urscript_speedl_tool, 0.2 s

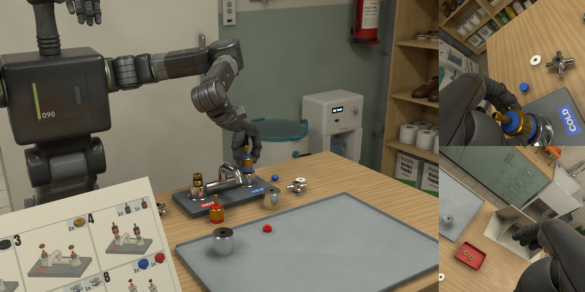R -283 62 1002, 0 100 -1, 47 0 -88, 96, tips 15 -12 123, 21 106 124, 4 106 125, -13 107 122, -28 104 102. L 55 461 1148, -1 100 0, -79 0 -61, 28, tips 15 -26 124, 24 -69 126, 6 -68 125, -10 -41 65, -22 -39 59. Camera 1402, -1 34 94, 100 4 0

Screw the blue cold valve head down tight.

speedl(in_tool([0.001, 0.000, 0.000, 0.00, 0.00, 0.00]), a=5) # right
rq_move(0) # right
set_thumb([0.000, 0.000, 0.000]) # right
set_index([0.000, 0.000, 0.000]) # right
set_middle([0.000, 0.000, 0.000]) # right
set_ring([0.000, 0.000, 0.000]) # right
set_little([0.000, 0.000, 0.000]) # right
speedl(in_tool([0.000, -0.001, 0.000, 0.00, 0.00, 0.00]), a=5) # left
rq_move(224) # left
set_thumb([0.008, -0.062, -0.029]) # left
set_index([-0.002, 0.033, -0.011]) # left
set_middle([0.000, 0.029, -0.014]) # left
set_ring([0.000, 0.000, -0.006]) # left
set_little([0.001, 0.004, -0.008]) # left
